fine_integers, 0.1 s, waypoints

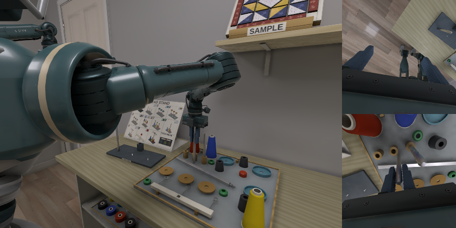R 517 -391 926, 0 0 -100, -45 -90 0, 16. L 494 308 1231, 0 0 -100, 0 -100 0, 110. Base. Camera -224 -430 1217, 96 20 -22, 20 -98 -1
51729,-39070,92643,30580,-7184,22,1596,49408,30783,123096,31413,16,7,11000,0,0,0

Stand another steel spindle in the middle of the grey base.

51735,-39108,92576,30693,-7312,50,4,49411,30781,123115,31413,15,6,11000,9,25,0
